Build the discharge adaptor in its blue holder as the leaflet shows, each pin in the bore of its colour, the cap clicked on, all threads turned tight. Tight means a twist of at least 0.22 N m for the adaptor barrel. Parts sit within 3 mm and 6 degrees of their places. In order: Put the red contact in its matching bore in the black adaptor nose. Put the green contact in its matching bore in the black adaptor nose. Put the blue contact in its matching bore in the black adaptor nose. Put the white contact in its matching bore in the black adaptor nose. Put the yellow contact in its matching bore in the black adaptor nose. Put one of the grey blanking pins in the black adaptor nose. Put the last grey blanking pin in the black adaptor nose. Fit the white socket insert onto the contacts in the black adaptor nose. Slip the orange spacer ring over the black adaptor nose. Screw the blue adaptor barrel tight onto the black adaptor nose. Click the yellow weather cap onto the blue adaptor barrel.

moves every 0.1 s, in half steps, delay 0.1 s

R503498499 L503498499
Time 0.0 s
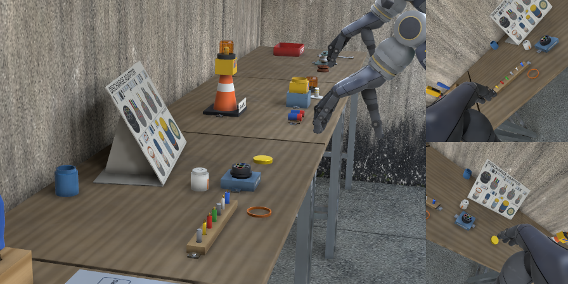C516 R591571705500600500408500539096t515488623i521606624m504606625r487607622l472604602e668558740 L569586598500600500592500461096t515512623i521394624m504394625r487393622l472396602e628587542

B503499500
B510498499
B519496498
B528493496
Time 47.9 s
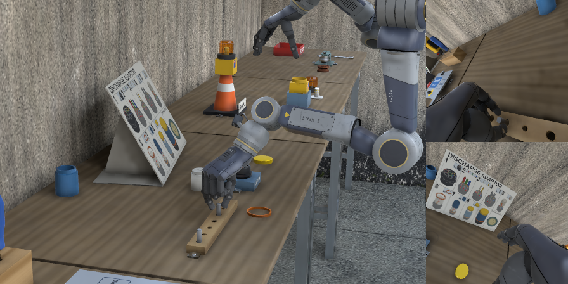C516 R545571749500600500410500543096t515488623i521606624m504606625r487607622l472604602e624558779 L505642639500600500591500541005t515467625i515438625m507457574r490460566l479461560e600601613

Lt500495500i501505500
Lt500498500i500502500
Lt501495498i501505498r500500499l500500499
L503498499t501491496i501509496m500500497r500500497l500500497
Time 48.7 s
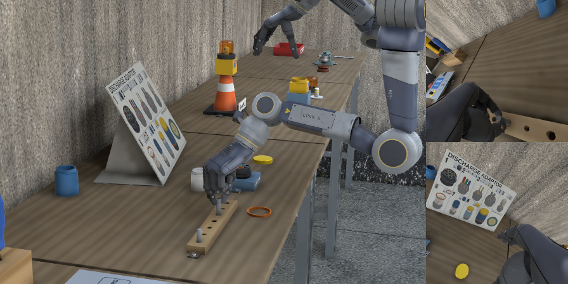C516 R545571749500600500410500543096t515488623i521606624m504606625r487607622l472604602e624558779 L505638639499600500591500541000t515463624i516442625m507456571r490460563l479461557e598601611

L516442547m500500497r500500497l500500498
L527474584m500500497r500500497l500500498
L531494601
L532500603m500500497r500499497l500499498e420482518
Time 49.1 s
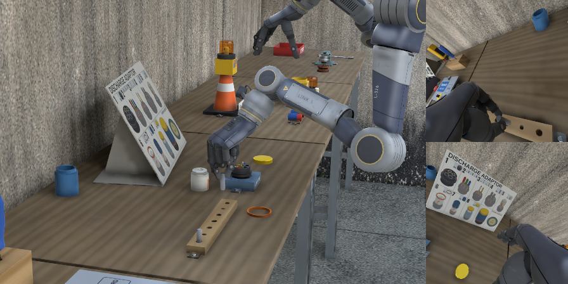C516 R545571748500600500410500543096t515488623i521606624m504606625r487607622l472604602e624558779 L508626649500600500591500541000t515463624i516442625m507456568r490460559l479460554e585598605

L534500604e418480532
L534500604m500500497e426478550
L534502604m500499498r499499499l500499499e435476562
L532502603
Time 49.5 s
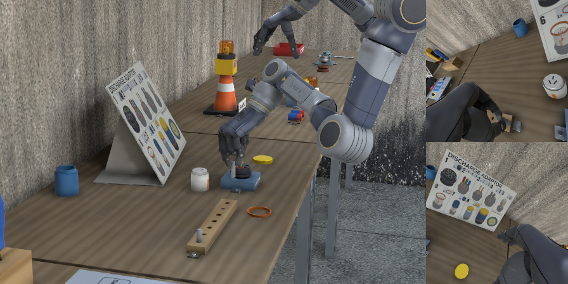C516 R545571749500600500410500543096t515488623i521606624m504606625r487607622l472604602e624558779 L515626672500600500591500542000t515463624i516442625m507456565r490459557l479459552e569594612

L533500601
L531500596m500500499r500498499
L524500574
L518498548
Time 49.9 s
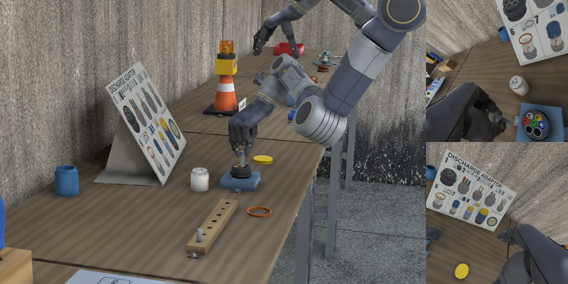C516 R545571749500600500410500543096t515488623i521606624m504606625r487607622l472604602e624558779 L522627695500600500591500542000t515463624i516442625m507455563r490458556l478458551e559589629

L509498521
hold
hold
hold
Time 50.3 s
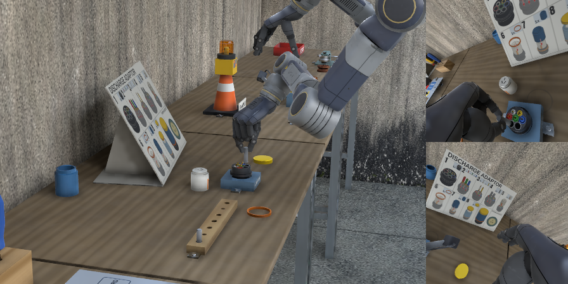C516 R545571749500600500410500543096t515488623i521606624m504606625r487607622l472604602e624558779 L524627701500600500591500541000t515463624i516442625m507455562r490457556l478458551e558587635

L501510496501500503500
L501522496500500504500
L501526496
L501526496e499500497
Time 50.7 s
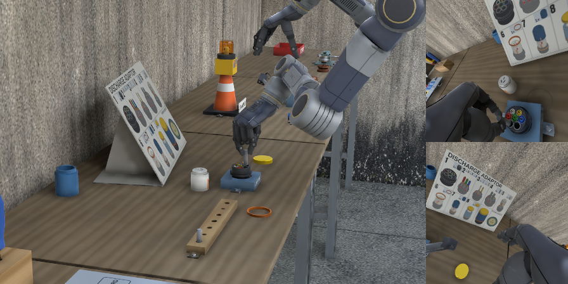C516 R545571749500600500410500543096t515488623i521606624m504606625r487607622l472604602e624558779 L524629701499600500591501541000t515463624i516442625m507455562r490457556l478458551e559588635

L503524497
L501520496
L501512496
L501504498
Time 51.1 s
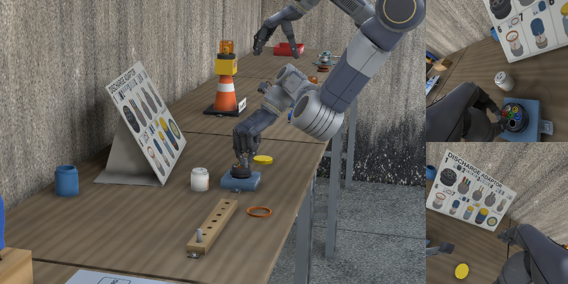C516 R545571749500600500410500543096t515488623i521606624m504606625r487607622l472604602e624558779 L524635701498600500591501541000t515463624i516442625m507455562r490457556l478458551e559588634

hold
L501498498
hold
hold
Lt501495498i501506498
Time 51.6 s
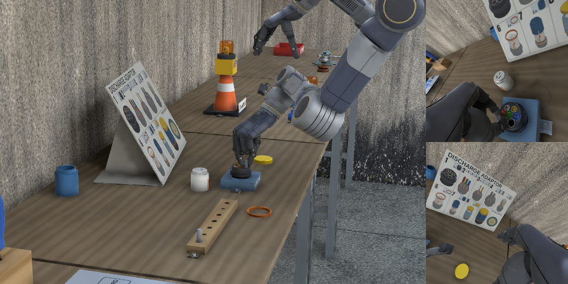C516 R545571749500600500410500543096t515488623i521606624m504606625r487607622l472604602e624558779 L524635701498600500591501541000t515463624i516442625m507455562r490457556l478458551e559588634

Lt499500500i500501500
Lt500501500i500498500
Lt500502500i500497500
Lt500503500i499496500
Lt500506500i499495500m500500502r500501502l500501501
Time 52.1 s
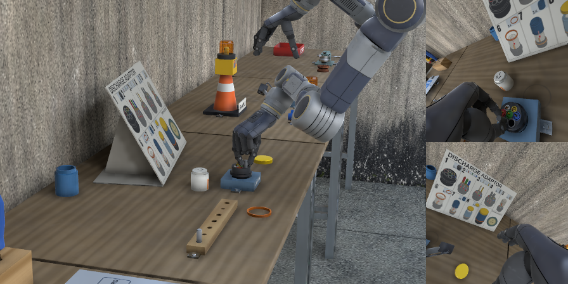C516 R545571749500600500410500543096t515488623i521606624m504606625r487607622l472604602e624558779 L524635701498600500591502541003t515465624i516440625m507455562r490457556l478458551e559588634

Li499494500m500501507r500504503l500500503
Li499494500m500501505r500501505l500501503
Li500499500m500502505r500501503l501502506
Lm499502504r500499505
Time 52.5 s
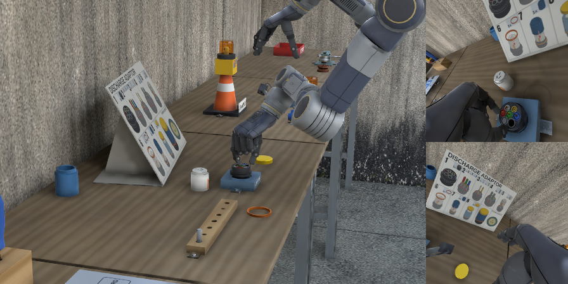C516 R545571749500600500410500543096t515488623i521606624m504606625r487607622l472604602e624558779 L524635701498600500591502541011t515471624i515433625m507456568r490459560l478459554e559588634

L501490496i500502500r500501505
L499476491m500500502l500500502
L492472471m500499502r500500502
L484482438r500500501
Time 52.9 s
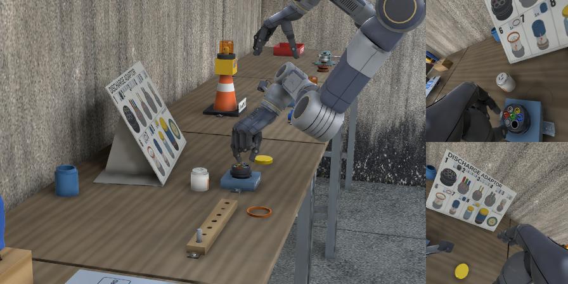C516 R545571749500600500410500543096t515488623i521606624m504606625r487607622l472604602e624558779 L523632700498600500591502541009t515471624i515435625m506458571r490460565l478461559e559588633

L477492411r500500501
L474496402m500499501e534522425
L473500399m500499501e541520430
L472500401498500499500m500499501
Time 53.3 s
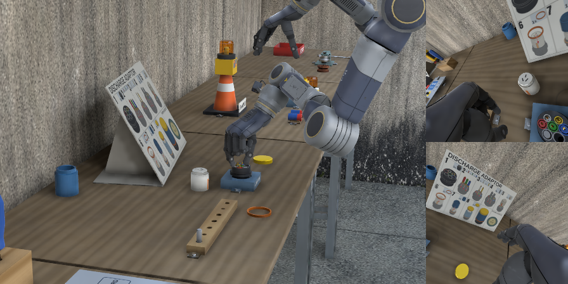C516 R545571749500600500410500543096t515488623i521606624m504606625r487607622l472604602e624558779 L518630681498600501591501541010t515471624i515435625m506457573r490460566l478461559e565593619

L472500401m500499501
L472500401
L473500399e570514474
L473498399e566510485
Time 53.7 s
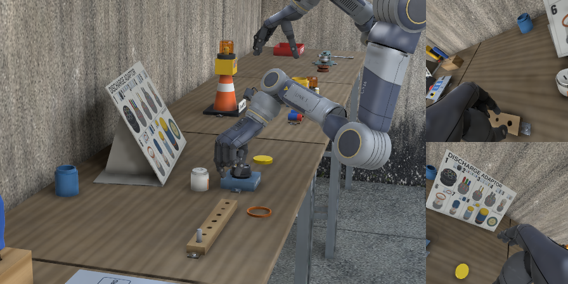C516 R545571749500600500410500543096t515488623i521606624m504606625r487607622l472604602e624558779 L512630659499600500591501541010t515471624i515435625m506456574r490460566l478461559e579598608

L473500399
L473500399
L473500399
L473500399
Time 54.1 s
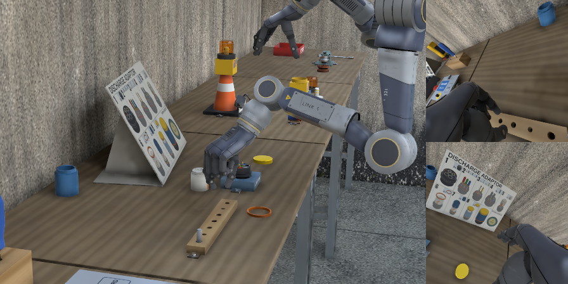C516 R545571749500600500410500543096t515488623i521606624m504606625r487607622l472604602e624558779 L505630637499600500591501541010t515471624i515435625m506456574r490460566l478461559e595600608

L472498401501500498500e500498483
L472500401e488494465
L473500399e488492461
L473500399e485490457
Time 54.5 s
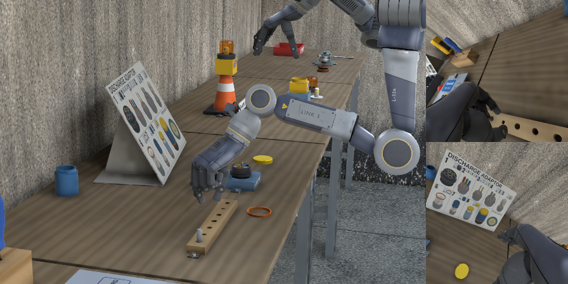C516 R545571749500600500410500543096t515488623i521606624m504606625r487607622l472604602e624558779 L499631616500600501591500541010t515471624i515435625m506456574r490460566l478461559e597600606

L478514418e489492468
L488542450e501498492
L496554477e506504511
L500546494e506506524
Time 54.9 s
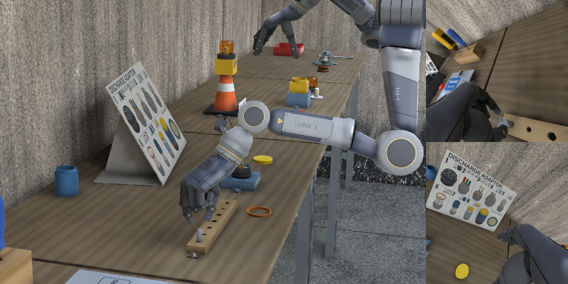C516 R545571748500600500410500543096t515488623i521606624m504606625r487607622l472604602e624558779 L494637600500600501591499541010t515471624i515435625m506456574r490460566l478461559e595598600

L503528499e505504521
Le502502512
hold
hold
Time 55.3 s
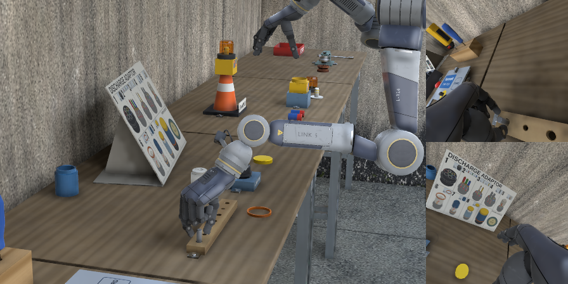C516 R545571749500600500410500543096t515488623i521606624m504606625r487607622l472604602e624558779 L494642600500600501591500541010t515471624i515435625m506456574r490460566l478461559e597599604

hold
L502500501498500499500
Lt500496500i500504500
L504500501t500495500i500505500
Lt500495500i501505500
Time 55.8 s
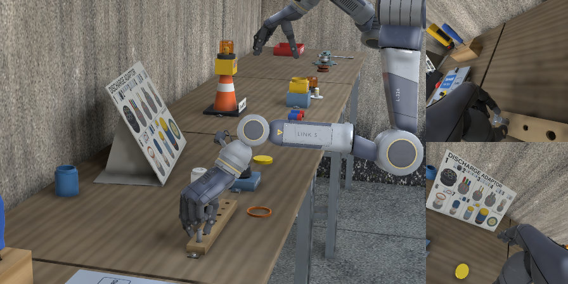C516 R545571749500600500410500543096t515488623i521606624m504606625r487607622l472604602e624558779 L494642600500600500591500541009t515470624i515436625m506456574r490460566l478461559e596599604

Lt500495500i501505500
L502498501t500495500i501505500
Lt500495500i500505500
Lt500497499i500504499
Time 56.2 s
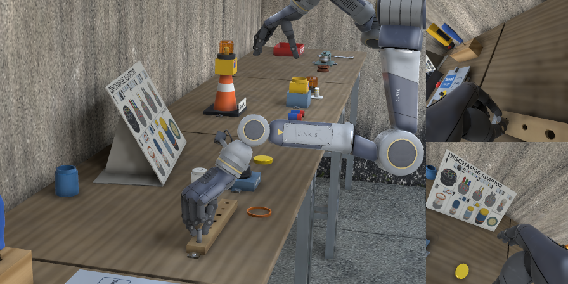C516 R545571749500600500410500543096t515488623i521606624m504606625r487607622l472604602e624558779 L494642600500600500591500541001t515465625i516441626m506456574r490460566l478461559e597599605

Lt501493497i501508497m500500498r500500498l501500499
L503498499t501489495i502511495m500500497r500500497l501500497
L503484499t501488496m500500497
L502464501t501487496i502511496m500500497r500500497l501500497
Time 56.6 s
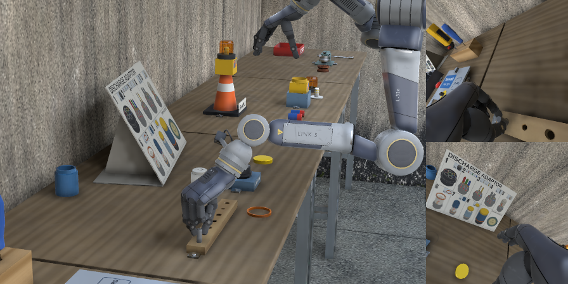C516 R545571749500600500410500543096t515488623i521606624m504606625r487607622l472604602e624558779 L494642600500600500591500541000t515464624i516443625m506456572r490460564l479461558e597599605

L502436501m500500497r500500497
L505420509t501488496m500500497l500499498
L515440543m500500497r500500497l500500498e488498491
L525470579e497504512
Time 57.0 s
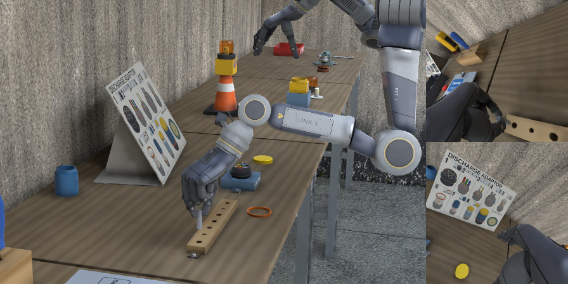C516 R545571749500600500410500543096t515488623i521606624m504606625r487607622l472604602e624558779 L495630601500600500591500541000t515463624i516442625m507456569r490460561l479460555e594599602

L529490595t501489497i502512496m500500497r500499497l500499498e504506523
L531498601e502504522
L533500601m500500497l500499498e495502513
L531502601m500500497r499499499l500499499e484500502
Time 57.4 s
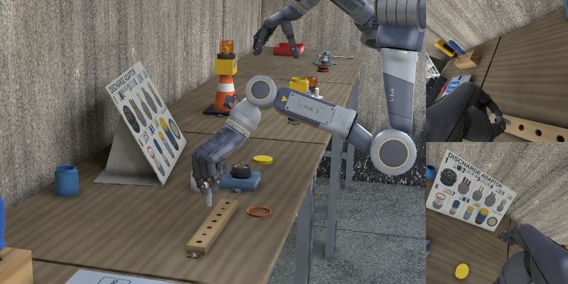C516 R545571749500600500410500543096t515488623i521606624m504606625r487607622l472604602e624558779 L500626621500600500591500541000t515463624i516443625m507456566r490459558l479459552e595600606

L530502598e468496494
L530500598e452492490
L530500598m500499500r500499499e440490494
L531502601e429488504
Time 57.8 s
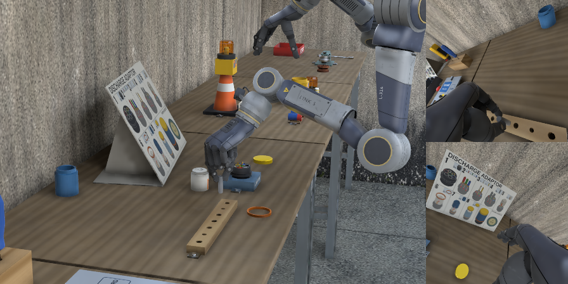C516 R545571749500600500410500543096t515488623i521606624m504606625r487607622l472604602e624558779 L507626644500600499591500541000t515463624i516443625m507456563r490458557l478458551e589599606

L531500601e424486517
L531500601e425482531
L531500601e429478545
L531500601e435478556
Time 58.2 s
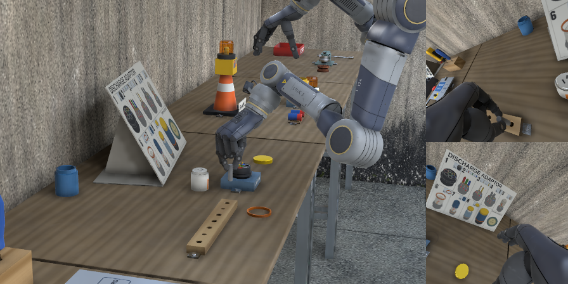C516 R545571749500600500410500543096t515488623i521606624m504606625r487607622l472604602e624558779 L513626666500600499591500541000t515463624i516443625m507455563r490458556l478458551e573596610

L531500601e443476568
L532498599e453474576
L531498596502500501500e465472579
L529500591e475472578
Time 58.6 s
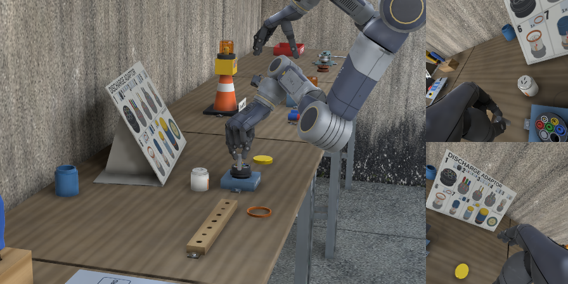C516 R545571749500600500410500543096t515488623i521606624m504606625r487607622l472604602e624558779 L520626688500600499591500542000t515463624i516443625m507455563r490458556l478458551e560591624

L524500570
L517498545
L508498518t502488496r500499499
L503498503
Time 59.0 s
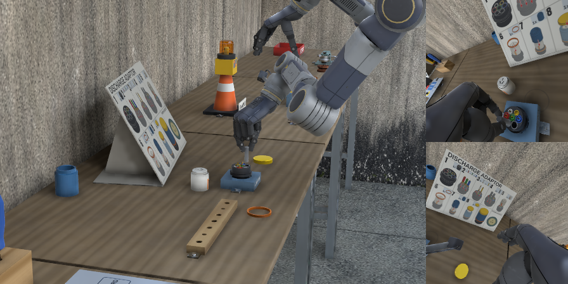C516 R545571749500600500410500543096t515488623i521606624m504606625r487607622l472604602e624558779 L525627705500600499591501542000t515463624i516443625m507455563r490458556l478458551e557586638

hold
hold
L501510496
L501522496
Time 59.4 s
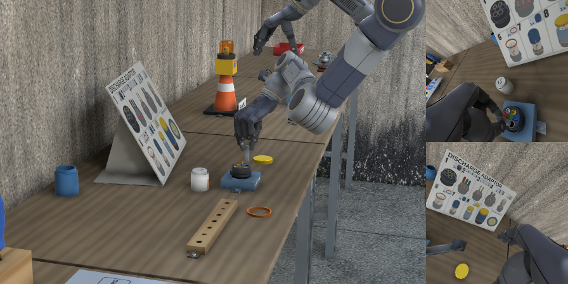C516 R545571749500600500410500543096t515488623i521606624m504606625r487607622l472604602e624558779 L525627705500600500591500542000t515463624i516442625m507455563r490457556l478458551e557585639

L501526496
L501524496
L501524496
L501522498
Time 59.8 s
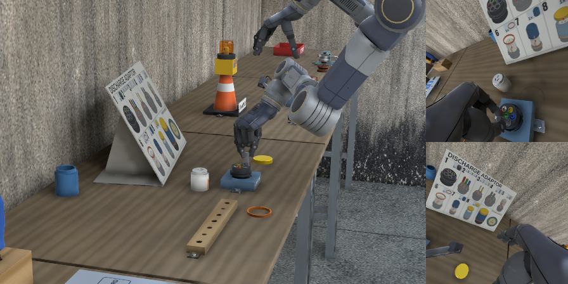C516 R545571749500600500410500543096t515488623i521606624m504606625r487607622l472604602e624558779 L525632705500600500591500542000t515463624i516442625m507455563r490457556l478458551e559587638

L501512498
hold
hold
Lt501492497i501509497
Lt500497499i500503499
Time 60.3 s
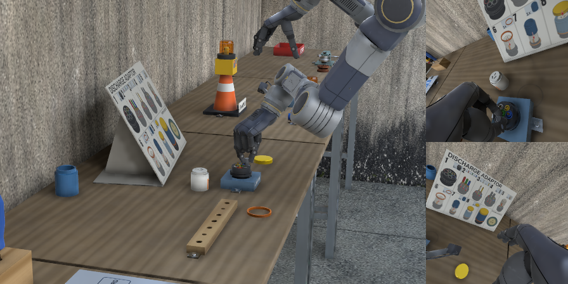C516 R545571749500600500410500543096t515488623i521606624m504606625r487607622l472604602e624558779 L525635705500600500591500541000t515463624i516442625m507455563r490457556l478458551e559587638

Lt500501500i500499500
Lt500502500i500498500
Lt500503500i500497500
Lt500504500i499496500
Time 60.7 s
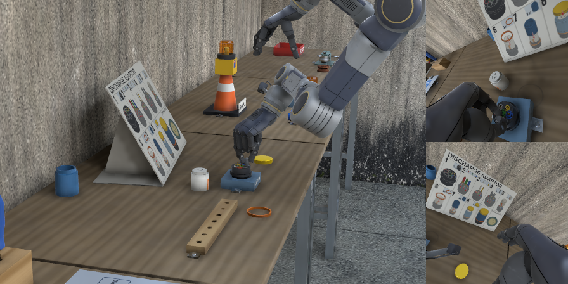C516 R545571749500600500410500543096t515488623i521606624m504606625r487607622l472604602e624558779 L525635705500600500591500541002t515465624i516441626m507455563r490457556l478458551e559587638

Lt500505500i499495500m500502503r500502504l500501502
Lm500501503r500501504l501502505
Li499496500m500501507r500502507l500501504
Li499496500m500500504
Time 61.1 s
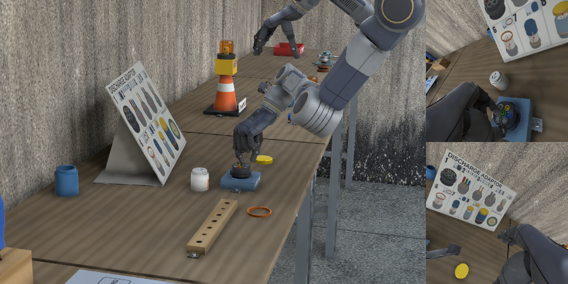C516 R545571749500600500410500543096t515488623i521606624m504606625r487607622l472604602e624558779 L525635705500600500591500541008t515470624i516438625m507456565r490459559l478460553e559587638

L501496496r500500503l500500502
L501480498i500500501m499500502r500500502
L501462498i500501500r500500502
L501454498m500500502l500500502
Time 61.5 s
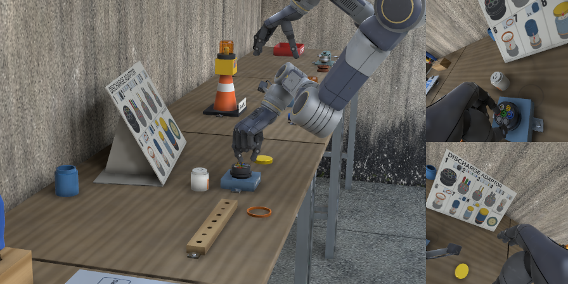C516 R545571749500600500410500543096t515488623i521606624m504606625r487607622l472604602e624558779 L525633705500600500591500542010t515471624i515434625m507456570r490459564l478460557e559587638

L501458496m500500502r500500502e483488504
L501474496m500500502
Lm500500502
Lm500500502l501501501
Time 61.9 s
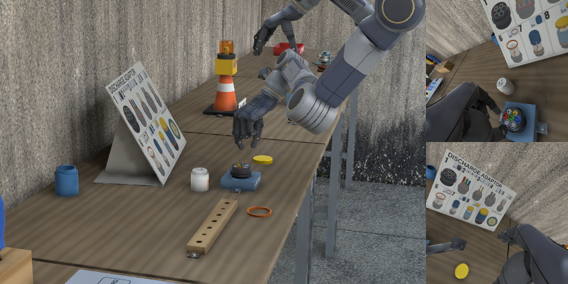C516 R545571749500600500410500543096t515488623i521606624m504606625r487607622l472604602e624558779 L525625705500600500591500541010t515471624i515435625m506457572r490459566l478460559e556585639

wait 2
Lt500505501i500494502m500500505r500501501
Lt500517503i501481503m499498520r500504511l500501504
Lt500531501i504469501m498478542r498489540l501500525
Lt500534498i503470498m496445545r497458553l497477546
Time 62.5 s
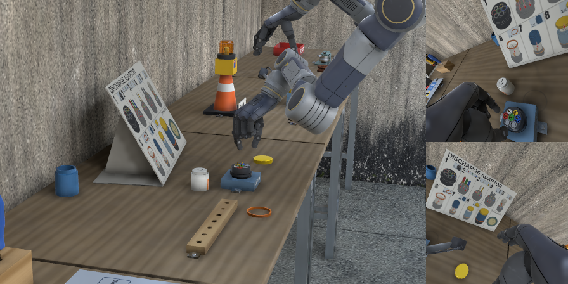C516 R545571749500600500410500543096t515488623i521606624m504606625r487607622l472604602e624558779 L525625705500600500591500541019t515477626i515427627m506458581r490461569l479461561e556585639

Lt500525496i505478496m499446529r497432539l492442539
Lm500461509r499444515l492438517
Lm501482499r501476500l497461498
Lm500492499r500491499l500484494
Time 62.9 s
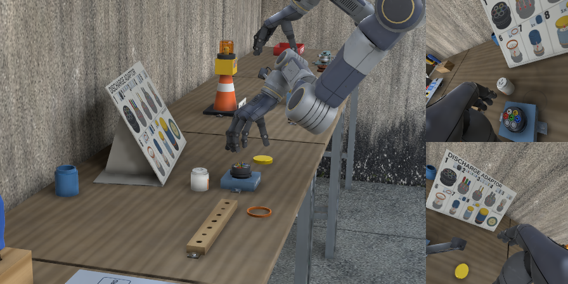C516 R545571749500600500410500543096t515488623i521606624m504606625r487607622l472604602e624558779 L525625705500600500591500541096t515510624i520396625m504402626r487402623l472412609e556585639

L501498496500502500500t500497501i500504501m500503499r500502499l501502501
L499490487500510500500t500489501i500511501m500511500r500506499l500504502
L493482474500522500500m500511500r500510500l500504502
L488474461500536500500t500495500i500503499m500505500r500505500l500503501
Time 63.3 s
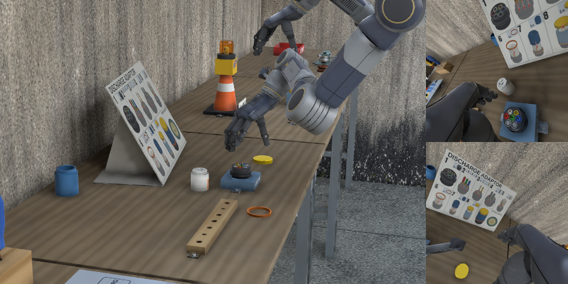C516 R545571749500600500410500543096t515488623i521606624m504606625r487607622l472604602e624558779 L525624704500600499592500538092t515508624i521401626m504400625r488399622l472402606e556586637

L482468452500550500500t500498500i500501499m500502500r500503500
L481468450500558500500t500494501i500502500m500502500
L480472451500558500500t500499500i501500500m500501500e512510415
L476478456500560500500i500499500e513502419
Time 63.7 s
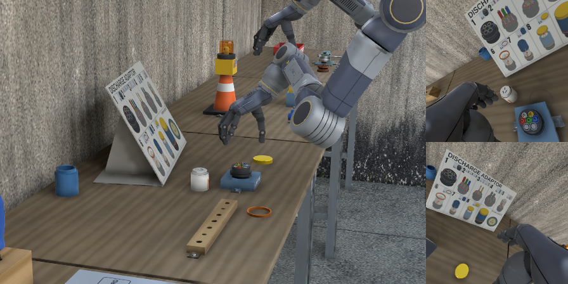C516 R545571749500600500410500543096t515488623i521606624m504606625r487607622l472604602e624558779 L521618695500600500600500504079t515500625i521407625m504406625r488405621l473408608e558589621

L470482460500560500500t500502499i500499500e513498428
L465492469500560500500e505492438
L461504480500560500500e493484448
L461516491500560500500e482476458
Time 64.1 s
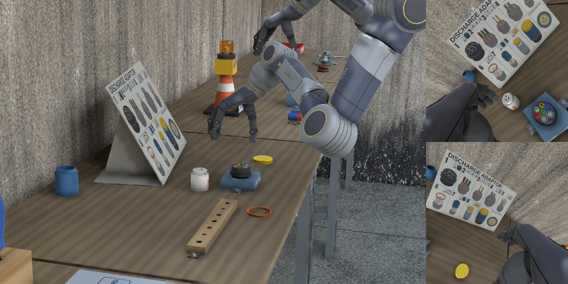C516 R545571749500600500410500543096t515488623i521606624m504606625r487607622l472604602e624558779 L514615687500600500591500459079t515500624i521406625m504407625r488406621l473408608e561589604

L462524502500560500500
L466528510500560500500
L468530515500560500500
L469532518500560500500
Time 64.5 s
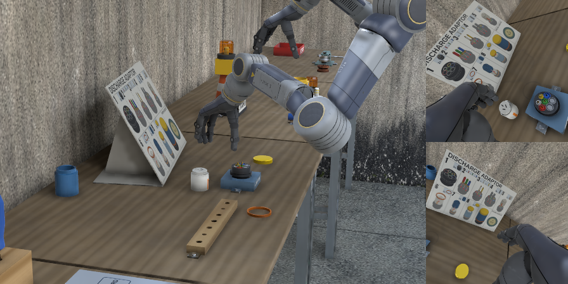C516 R545571749500600500410500543096t515488623i521606624m504606625r487607622l472604602e624558779 L506620687501600500563499422079t515500624i521406625m504407625r488406621l473408608e555583597

L469534520499560502500
L468538526499558502500
L469540531502554501500
L474534526502542501500
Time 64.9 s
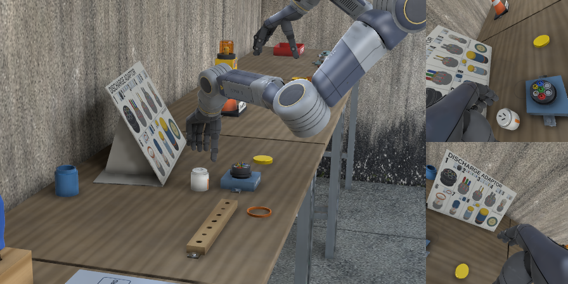C516 R545571749500600500410500543096t515488623i521606624m504606625r487607622l472604602e624558779 L498628692500600499522499403079t515500624i521406625m504407625r488406621l473408608e545575602

L482524519502528501500
L493512508500514500500
hold
hold
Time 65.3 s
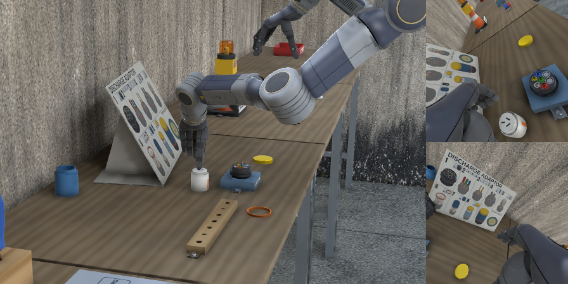C516 R545571749500600500410500543096t515488623i521606624m504606625r487607622l472604602e624558779 L493634696501600499499499400079t515500624i521406626m504407625r488406621l473408608e540572612

hold
L503510499t500494500i500504500m500504500r500505500l499505501
L503522499t500493500i500510500m500505500l499505501
L503530497502502501500t500493500i500504500m500505500r500505500
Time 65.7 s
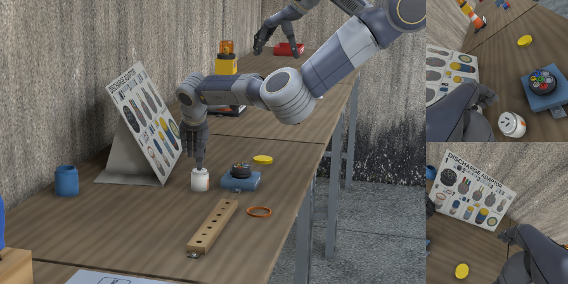C516 R545571749500600500410500543096t515488623i521606624m504606625r487607622l472604602e624558779 L493634696500600499499499400077t515499624i521407626m504407625r488407621l473410609e540573612

L503534497t500495500i500504500m500505500r500505500
L505532498t500495500m500501500r500505500
L505524498t501485500i500508500m500503500
L503512497t500496500i500501500m500501500
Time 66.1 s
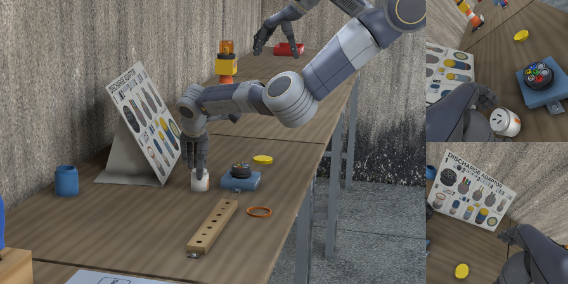C516 R545571749500600500410500543096t515488623i521606624m504606625r487607622l472604602e624558779 L494642696500600500499500400063t515491624i521413626m504413625r488414621l473417611e542575614

L503502499t500503500i500501500m500502500
Li500498500
hold
hold
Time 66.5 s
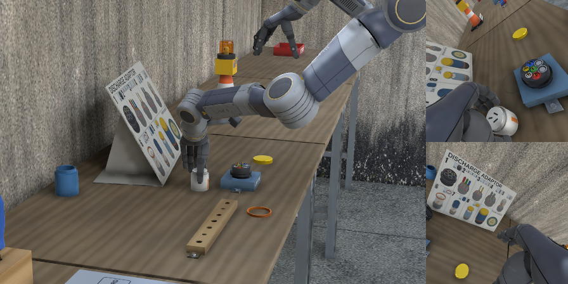C516 R545571749500600500410500543096t515488623i521606624m504606625r487607622l472604602e624558779 L494643696500600500499500400058t515489624i521416626m504415625r488415621l473417611e542575615

hold
hold
hold
L502498501
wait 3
Lt500494500i500508500m500508500r500508500l499501498
